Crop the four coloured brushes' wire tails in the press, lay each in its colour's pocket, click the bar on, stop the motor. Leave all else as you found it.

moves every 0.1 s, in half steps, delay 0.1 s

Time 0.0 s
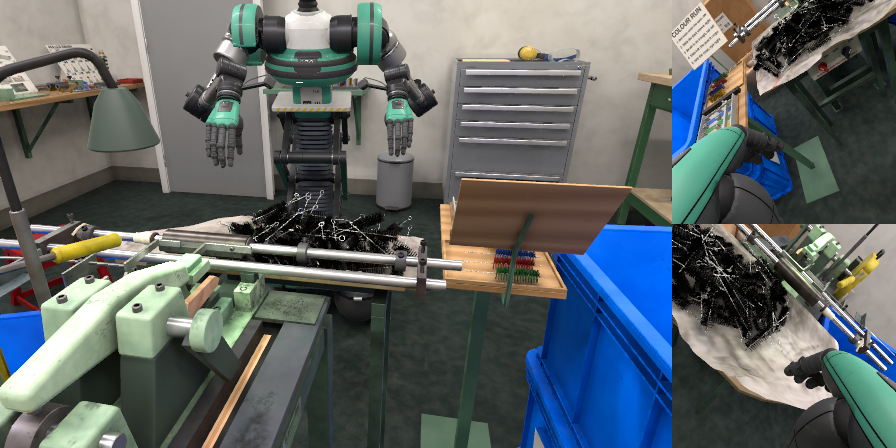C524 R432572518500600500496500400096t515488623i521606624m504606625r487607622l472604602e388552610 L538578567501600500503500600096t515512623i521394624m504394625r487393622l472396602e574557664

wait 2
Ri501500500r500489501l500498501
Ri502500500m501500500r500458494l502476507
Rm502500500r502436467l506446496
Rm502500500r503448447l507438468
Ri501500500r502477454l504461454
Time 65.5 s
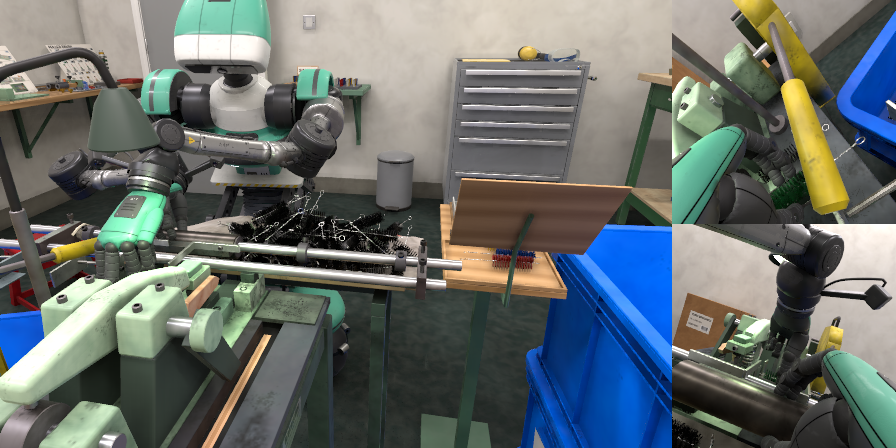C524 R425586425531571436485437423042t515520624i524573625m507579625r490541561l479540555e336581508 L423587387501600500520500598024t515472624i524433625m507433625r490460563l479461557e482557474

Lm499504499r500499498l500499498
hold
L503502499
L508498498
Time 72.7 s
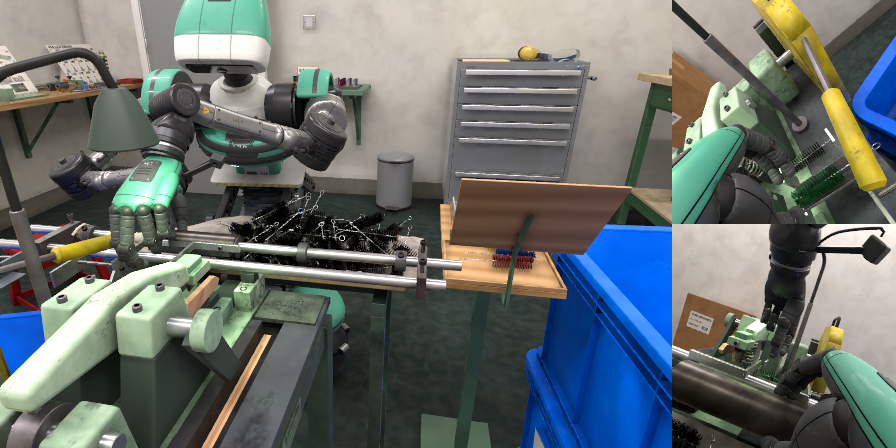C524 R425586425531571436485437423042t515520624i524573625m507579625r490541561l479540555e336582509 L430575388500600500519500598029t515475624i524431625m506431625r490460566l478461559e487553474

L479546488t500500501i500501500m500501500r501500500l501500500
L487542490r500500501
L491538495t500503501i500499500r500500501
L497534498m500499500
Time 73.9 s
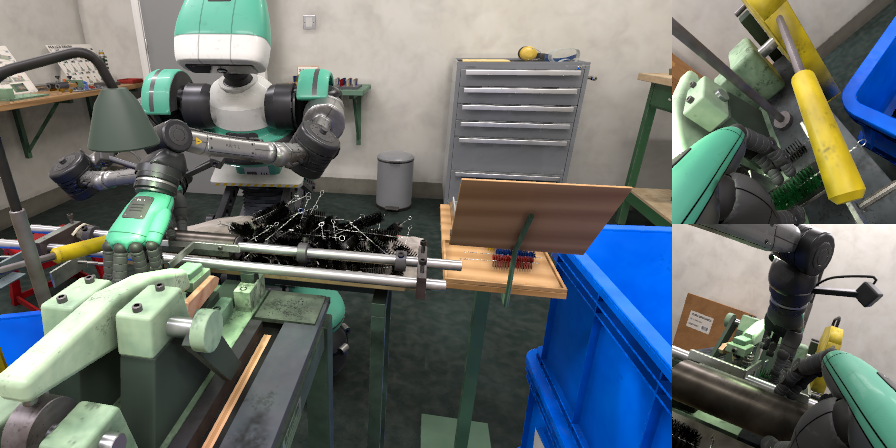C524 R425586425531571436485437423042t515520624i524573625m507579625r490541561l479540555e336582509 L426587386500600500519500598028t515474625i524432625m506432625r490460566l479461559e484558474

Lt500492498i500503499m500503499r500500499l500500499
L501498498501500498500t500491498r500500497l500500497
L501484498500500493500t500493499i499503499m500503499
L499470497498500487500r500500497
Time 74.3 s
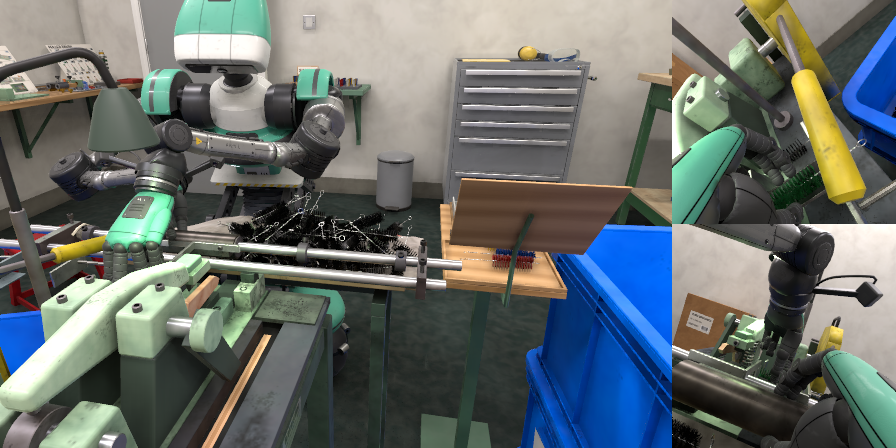C524 R425586425531571436485437423042t515520624i524573625m507579625r490541561l479540555e336582509 L426587386501600500519500598023t515471623i524433625m506433625r490460565l479461558e484558474

L499462497494500478500t501496500i499503500r500500497l500500498
L501464498494500471500t501494499m500503500l501499498
L504464498493500465500t501492498i500504499m500504499r500500497l501499498
L513460498493500465500t501491498i500505499m500505499r500500497l501499498
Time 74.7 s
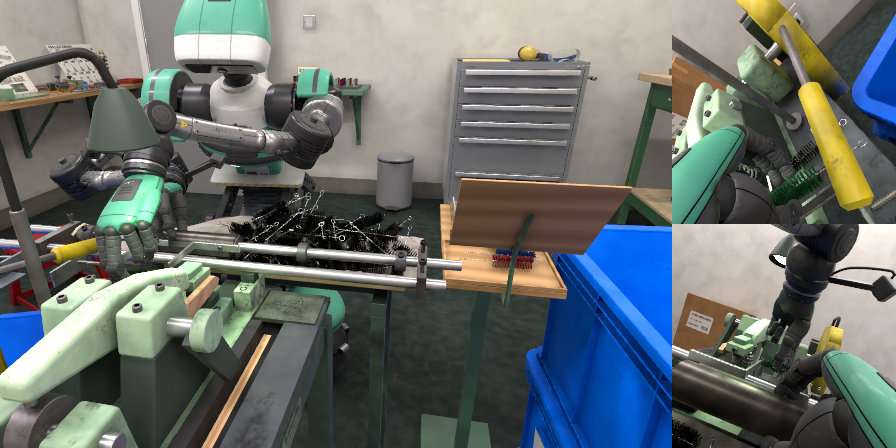C524 R425586425531571436485437423042t515520624i524573625m507579625r490541561l479540555e336582509 L427580386515599497519500598020t515468624i523433625m506433625r490460561l479461555e479551474

L539450497492500470500i500506499l500500498
L563444503495500476500r500499497l500500498e541474494
Re497492498 L578452525t500491497
L582466549500500500500t500490497i499506499m500505499l500499498
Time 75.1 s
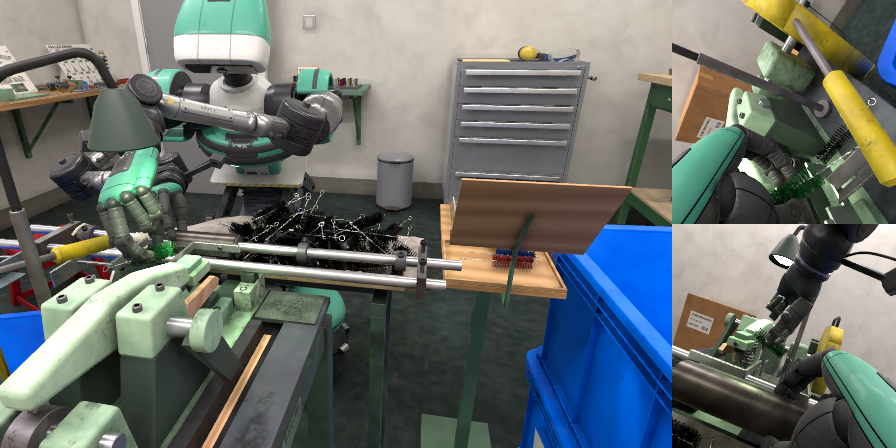C524 R425586425531571436485437423042t515520624i524573625m507579625r490541561l479540555e336582509 L436569386536593493519500598019t515468624i524434625m506434625r490460558l479460553e479545474

L584474566501500505500
L583478572505500508500t501490497r499499499
L581480571506498510500
L586482567506498510500
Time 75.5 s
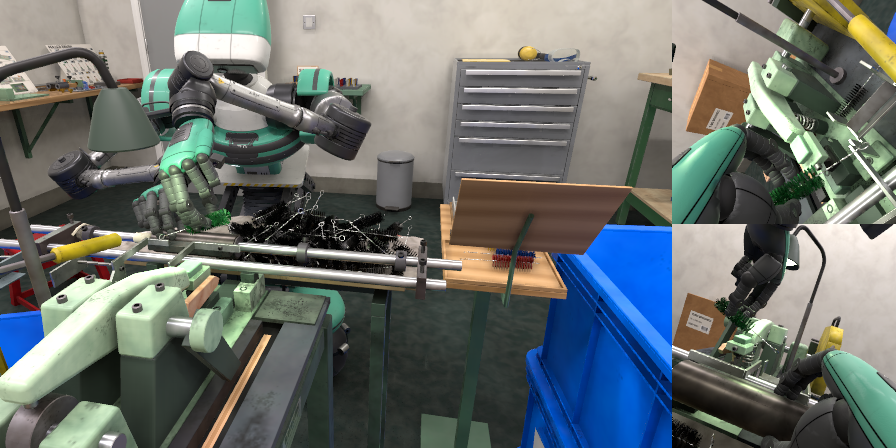C524 R425585425531571436485437423042t515520624i524573625m507579625r490541561l479540555e336581508 L455562401534594492520501598019t515468624i524435626m507434625r490458557l478459551e509550476

L592488557506500510500r500498499l500499500
L599496545504500509500
L606502537504500509500e590512552
L608502534506500510500e586506558
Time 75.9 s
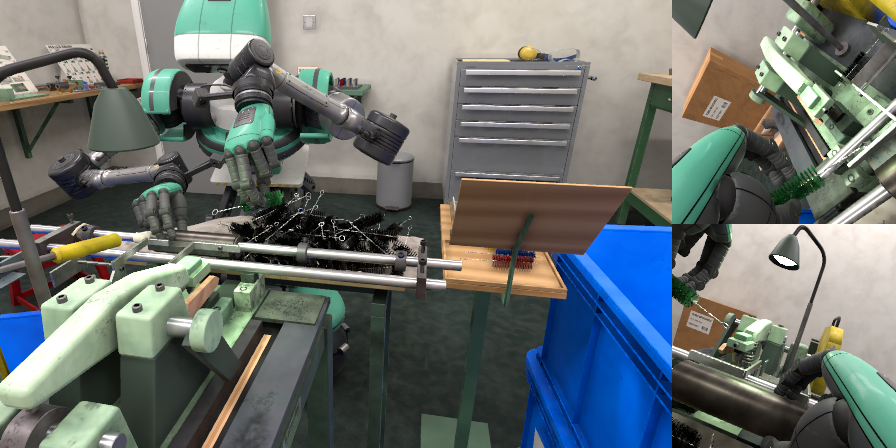C524 R425585425531571436485437423042t515520624i524573625m507579625r490541561l479540555e336581508 L475560413527596494519501598019t515468624i524435626m507434625r490457556l478458551e529554486

L606502533506500510500e581504563
L604502532504498509500e576502568
L605502530504498509500e570498574
L607500531504500509500e566490581
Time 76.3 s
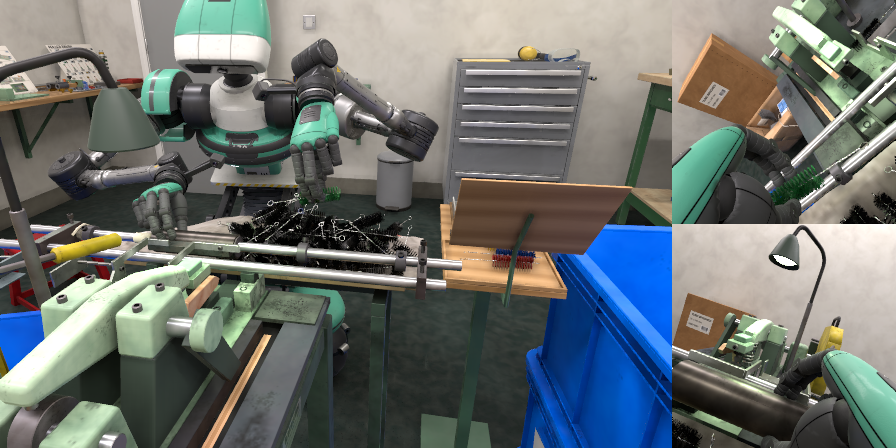C524 R425586425531570436485437423042t515520624i524573625m507579625r490541561l479540555e336581508 L494560419521598496519500598019t515468624i524435626m507434625r490457556l478458551e541555496

L607502531504500509500e559486584
L605504530504500509500e553478587
L605502530504500509500
L606504533504500509500
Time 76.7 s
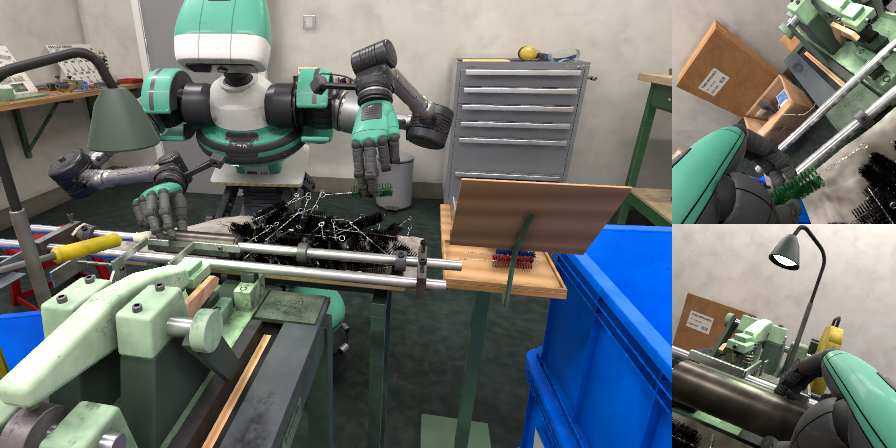C524 R425585425531571436485437423042t515520624i524573625m507579625r490541561l479540555e336581509 L516561426514599497519500598019t515468624i524435626m507434625r490457556l478458551e554552515

L604506536502500508500
L601512542502500508500
L593518551501498505500e512440600
L589524558501498505500e502444594
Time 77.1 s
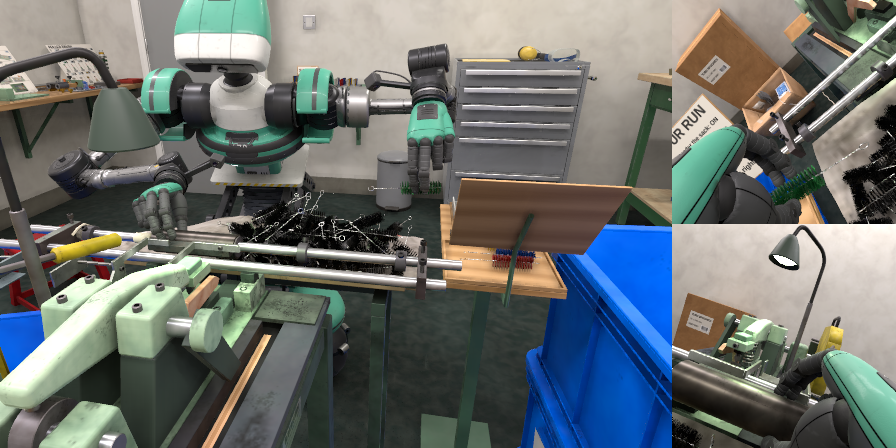C524 R425585425531571436485437423042t515520624i524573625m507579625r490541561l479540555e336581509 L538562435508600499520500598019t515468624i524435626m507434626r490457556l478458551e561542535

L587526561501500505500e494454587
L587528561502500504500e490466575
L587526561502498504500e490480564
L587526561501498505500t502490497m499505498
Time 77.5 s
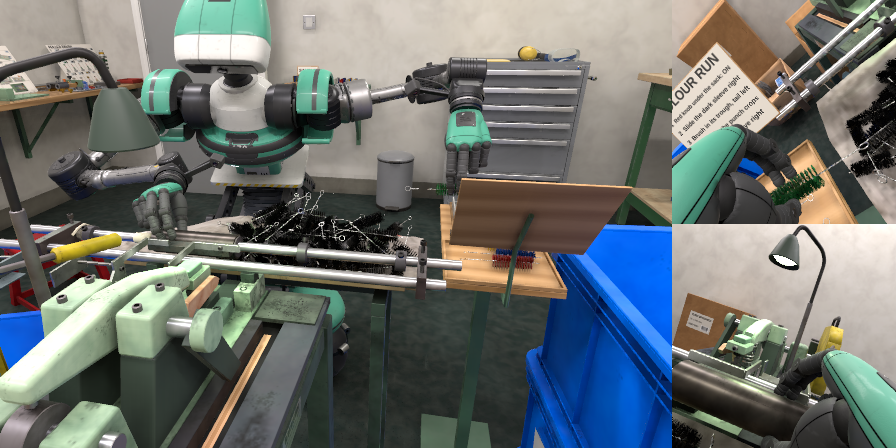C524 R425585425531570436485437423042t515520624i524573625m507579625r490541561l479540555e336581508 L557567448505600499519500598019t515468624i524435626m507434626r490457556l478458551e560532554

L587526561501500505500
L584528562502500504500
L580530562502500504500
L572534559
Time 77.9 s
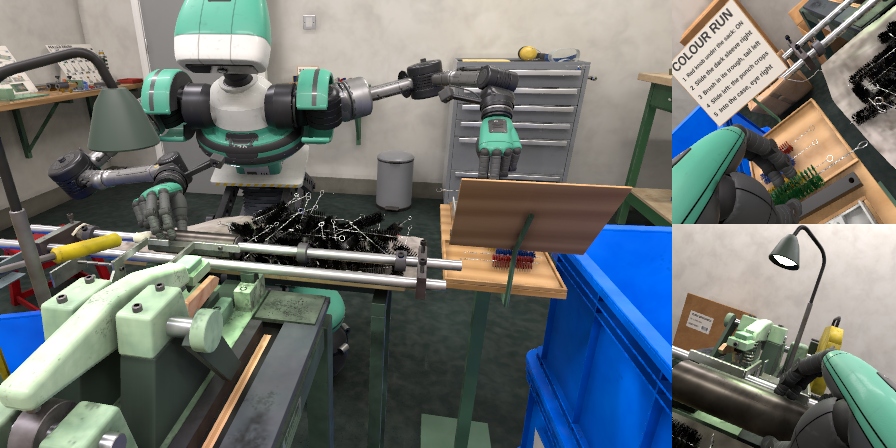C524 R425585425531571436485437423042t515520624i524573625m507579625r490541561l479540555e336581508 L575573461502600500518500598019t515468624i524434626m506434625r490457556l478458551e558530564

L558540555502500501500
L542544551
L528540542
L518532532
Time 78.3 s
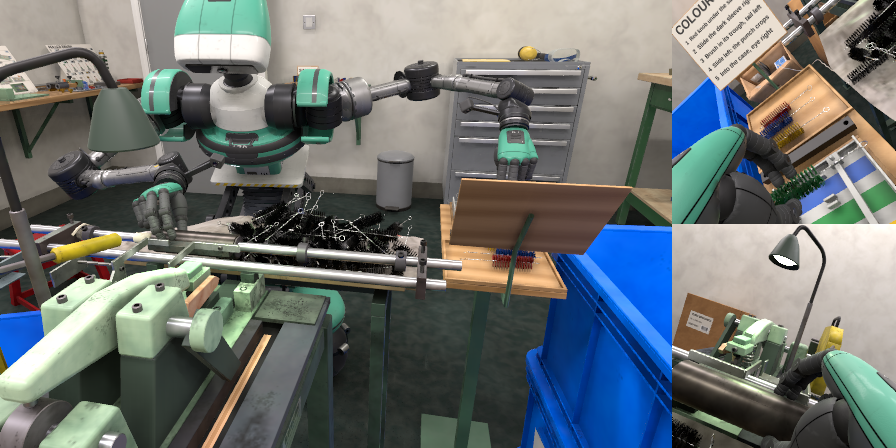C524 R425585425531571436485437423042t515520624i524573625m507579625r490541561l479540555e336581508 L588581474500600500518500598019t515468624i524434626m506434625r490457556l478458551e556532570

L509518517
hold
hold
hold
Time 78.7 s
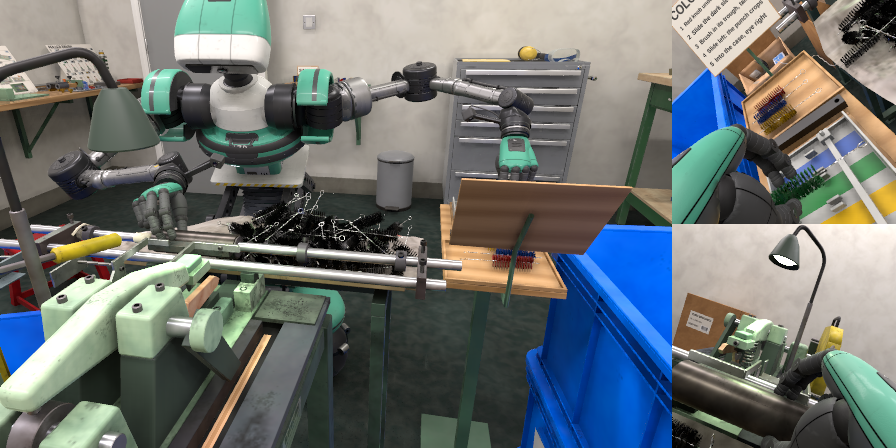C524 R425585425531571436485437423042t515520624i524573625m507579625r490541561l479540555e336581508 L590586478500600500518500598019t515468624i524434626m506434625r490457556l478458551e556533573

hold
hold
hold
hold
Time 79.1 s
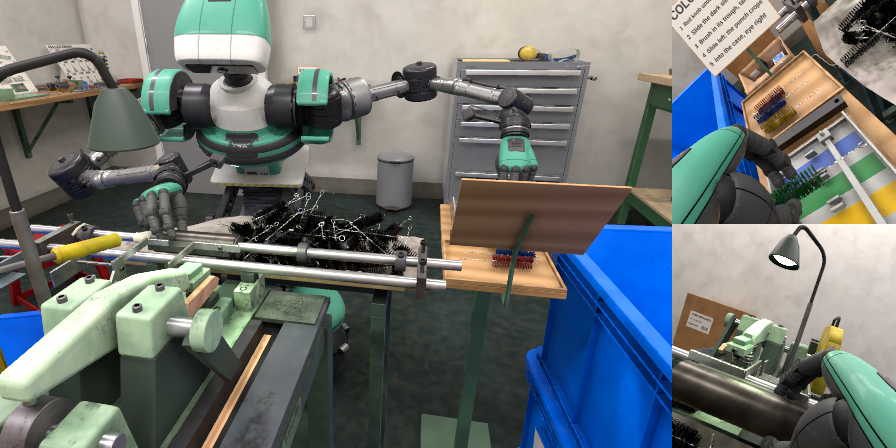C524 R425585425531571436485437423042t515520624i524573625m507579625r490541561l479540555e336581508 L590586478500600501518499598019t515468624i524434626m506434625r490457556l478458551e556532573

hold
hold
hold
hold
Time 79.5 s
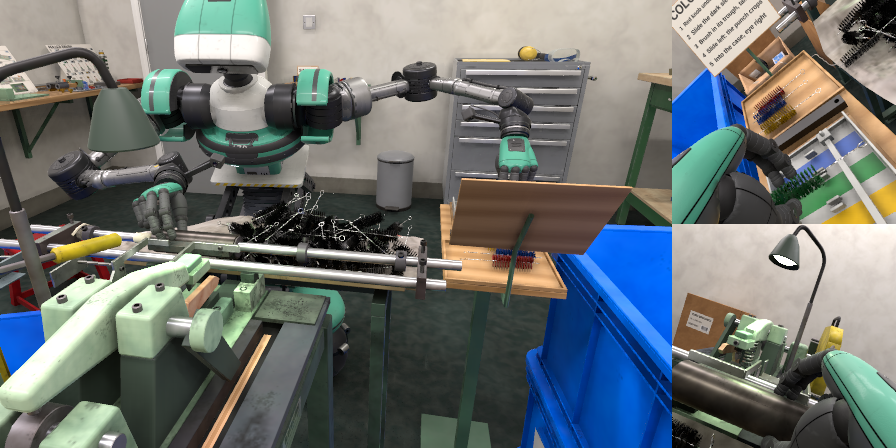C524 R425585425531571436485437423042t515520624i524573625m507579625r490541561l479540555e336581508 L590586478500600501518499598019t515468624i524434626m506434625r490457556l478458551e556532573

hold
hold
hold
L499514502499498502500
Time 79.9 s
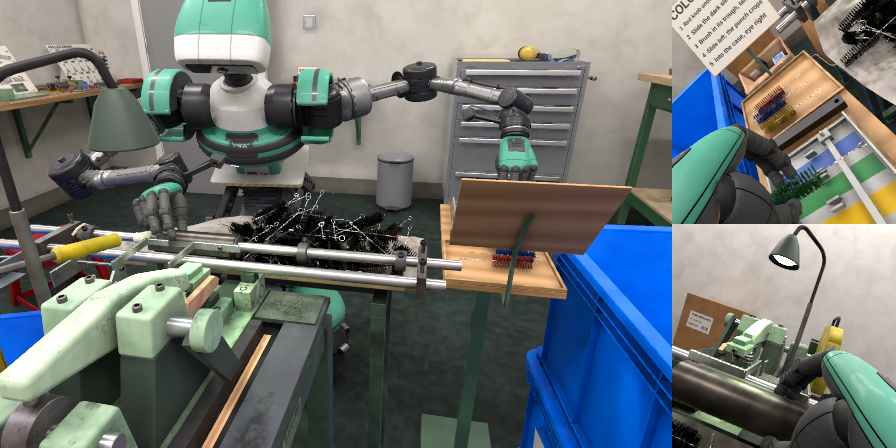C524 R425585425531571436485437423042t515520624i524573625m507579625r490541561l479540555e336581508 L590586478500600501518499598019t515468624i524434626m506434625r490457556l478458551e556532573

L500528504
L501530503
L500526500500498500500
L498524499
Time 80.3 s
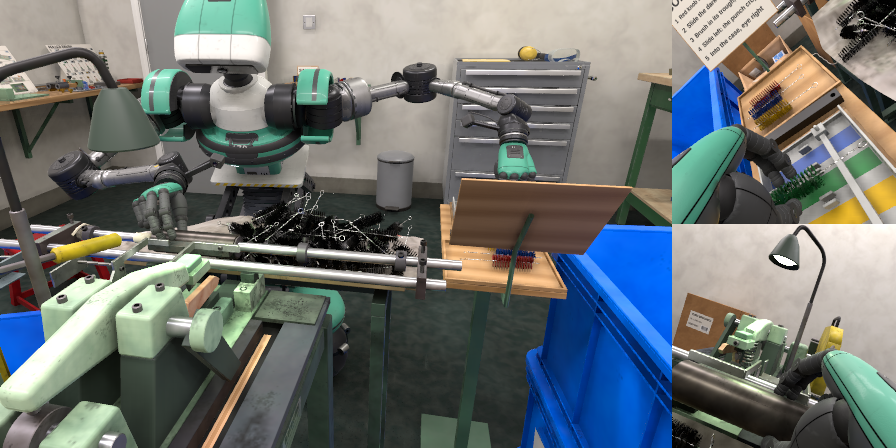C524 R425585425531571436485437423042t515520624i524573625m507579625r490541561l479540555e336581508 L590591479500600500517500598019t515468624i524434626m506434625r490457556l478458551e556534573

L500522500
L500514500
hold
hold
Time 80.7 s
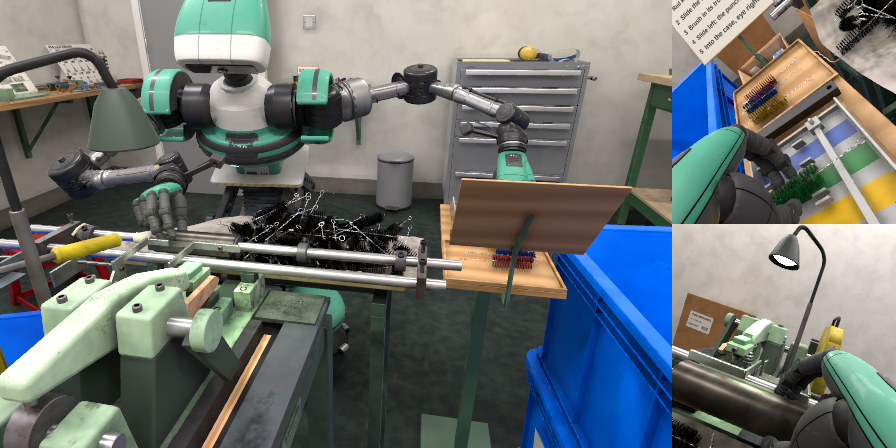C524 R425585425531571436485437423042t515520624i524573625m507579625r490541561l479540555e336581508 L590594479499600500517500599019t515468624i524435626m506435625r490457556l478458551e556534573

hold
hold
hold
L501500498t500490497m500503499
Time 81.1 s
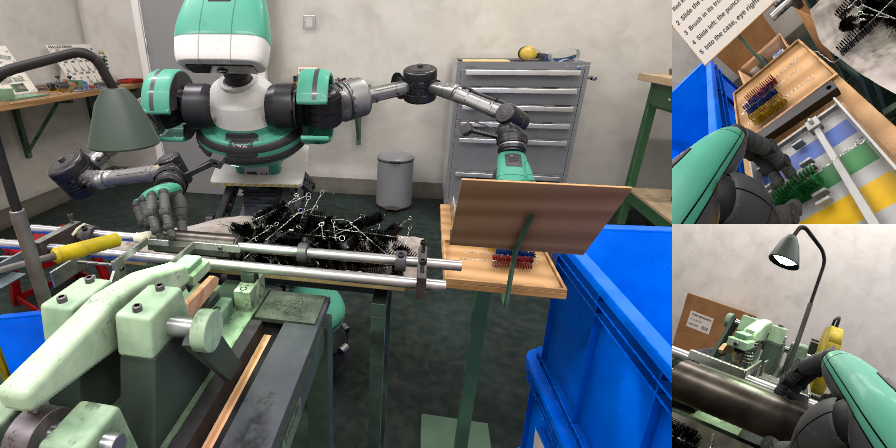C524 R425585425531571436485437423042t515520624i524573625m507579625r490541561l479540555e336581508 L590594479500600500517500599019t515468624i524435626m506435625r490457556l478458551e556534573

hold
hold
hold
hold
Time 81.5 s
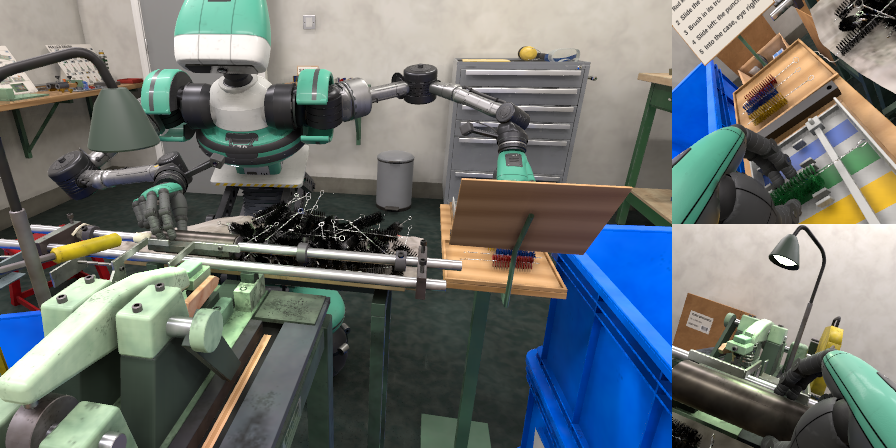C524 R425585425531571436485437423042t515520624i524573625m507579625r490541561l479540555e336581508 L590594479500600500517500599019t514468624i524435626m506434625r490457556l478458551e556534573

L498500499
Lm500504499
Lt500495499i500503499m500502500
Lt500501500i500499500m500499500
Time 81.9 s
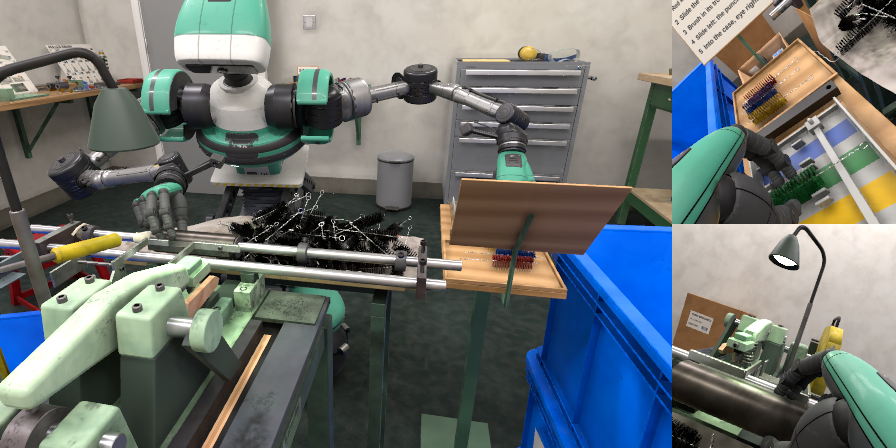C524 R425585425531571436485437423042t515520624i524573625m507579625r490541561l479540555e336581508 L590594479500600500517500599019t514468624i524435626m506434625r490457556l478458551e556534573

hold
Lt500502500i500498500m500498500
Li500498500m500498500
Lt500501500
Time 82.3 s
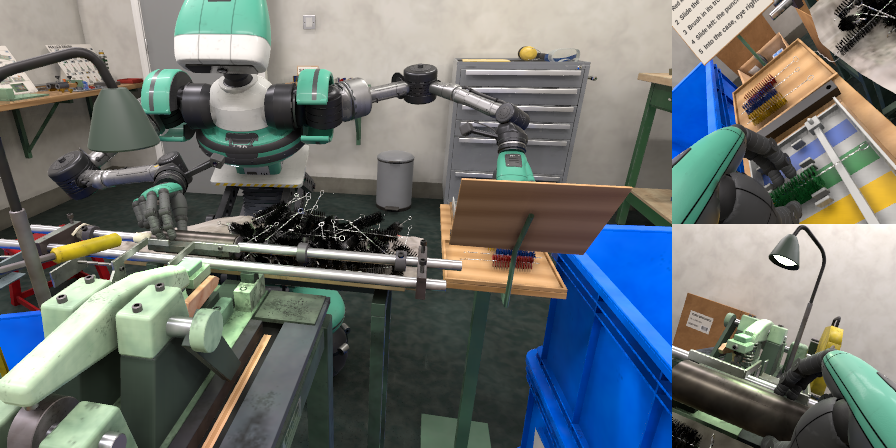C524 R425585425531571436485437423042t515520624i524573625m507579625r490541561l479540555e336581508 L590594479500600500517500599023t514470624i524433626m506432625r490457556l478458551e556534573

Lt500502500m500500499r500502502l500501502
Lt501503500m500501500r500501504l500501503
L500488500i500501500r500502507l501502506
L500468500l500501503
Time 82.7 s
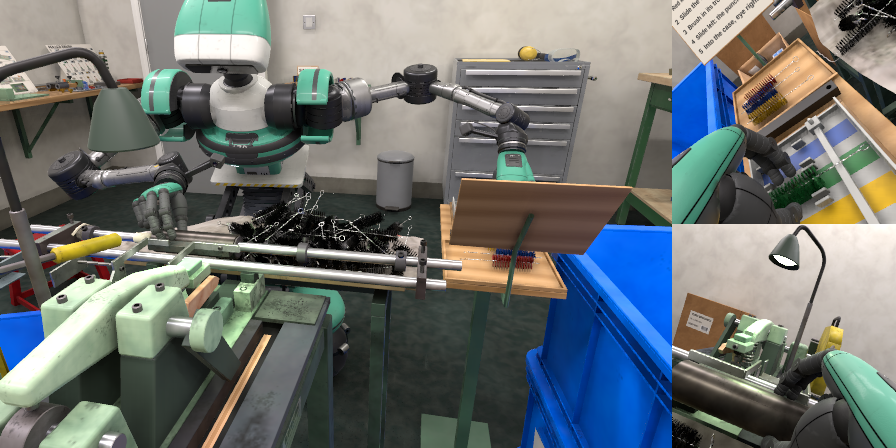C524 R425585425531571436485437423042t515520624i524573625m507579625r490541561l479540555e336581508 L590594479500600500517500599026t514472624i524432626m506432625r490458558l478459553e556534573

L499452495t500501501r500500504l501502503
L496444484r500500502l501501503
L490456459t500501500r500500502l501501503
L481478426500498500500
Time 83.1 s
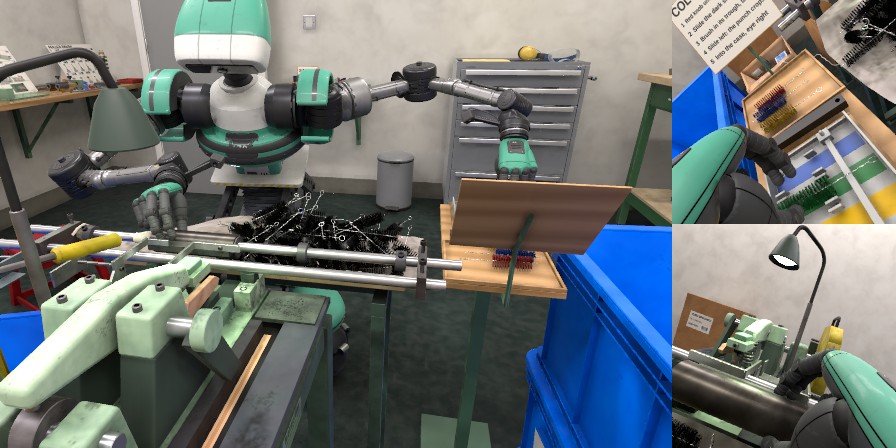C524 R425585425531571436485437423042t515520624i524573625m507579625r490541561l479540555e336581508 L590584477500600500517500599027t515474625i524433626m506432625r490459564l479461558e556532571

L477494405r500501501l500500501
L475500397r500501501
L474502396501498498500
L474502396499496497500r500500501
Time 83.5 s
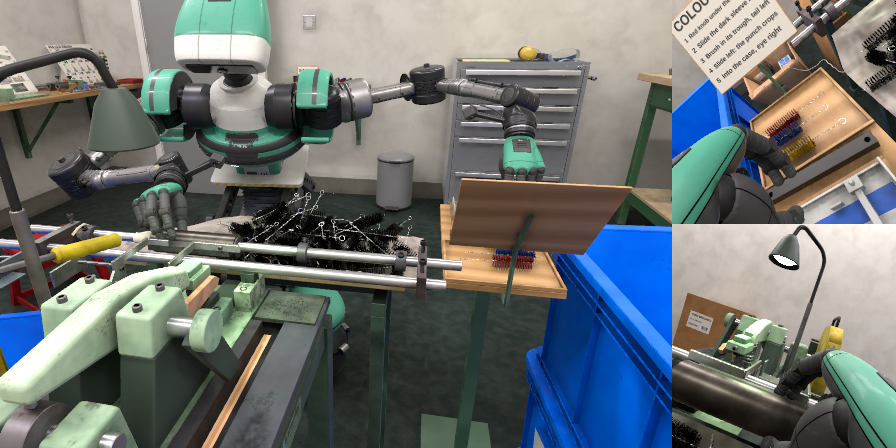C524 R425585425531571436485437423042t515520624i524573625m507579625r490541561l479540555e336581508 L586582460499600500516500599027t515474624i524433626m506432625r490460565l479461559e560534559

L474500396
L474500399498498499500
L478502412
L484500432499498497500
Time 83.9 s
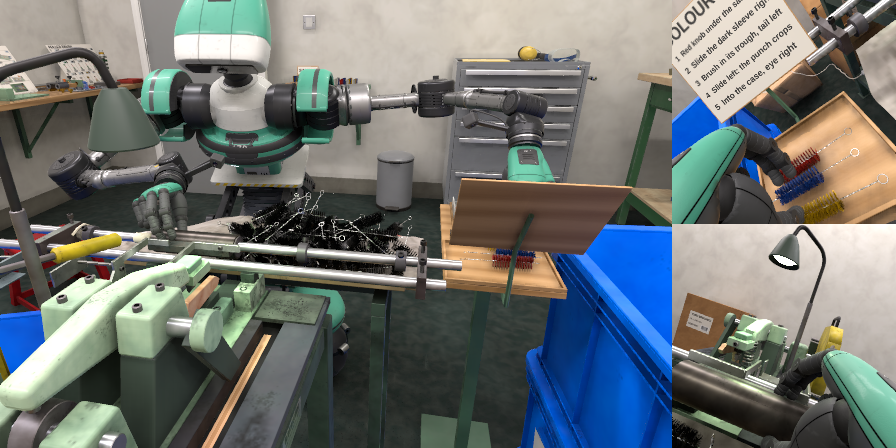C524 R425585425531571436485437423042t515520624i524573625m507579625r490541561l479540555e336581508 L581583438499600500514500599027t515474624i524433626m506432625r490460566l479461559e561541540

L490498459
L496500484
hold
hold
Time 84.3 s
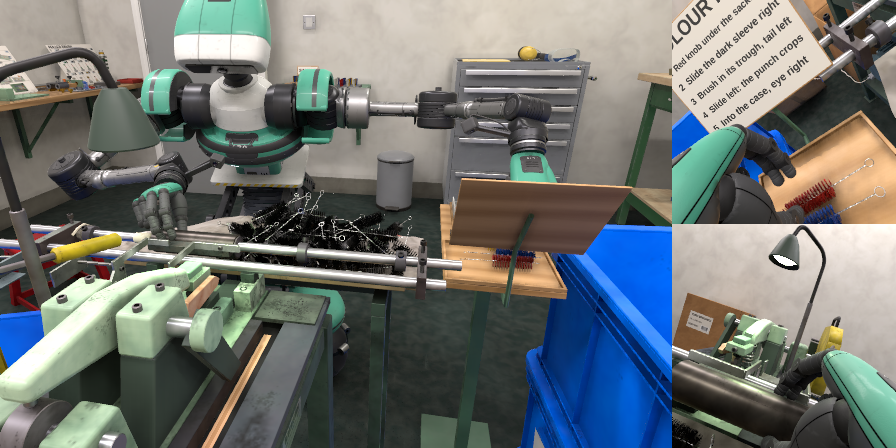C524 R425585425531571436485437423042t515520624i524573625m507579625r490541561l479540555e336581508 L578583428500600500513500599027t515474624i524433626m506432625r490460566l479461559e560546531

hold
hold
hold
hold
